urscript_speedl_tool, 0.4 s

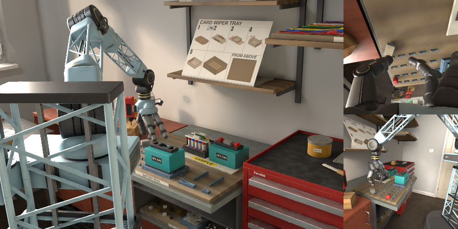R -151 679 1833, 0 100 -1, 55 0 -84, 39, tips 0 -33 176, 30 125 157, 0 30 178, -30 124 157. Base. Camera 1633, -1 31 95, 100 4 0

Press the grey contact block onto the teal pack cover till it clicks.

speedl(in_tool([0.010, -0.083, 0.043, 0.00, -0.01, 0.63]), a=5)
rq_move(188)
set_thumb([0.000, 0.000, 0.000])
set_index([0.000, 0.000, 0.000])
set_middle([0.000, 0.000, 0.000])
set_ring([0.000, 0.000, 0.000])
set_base([0.000, 0.000, 0.000])
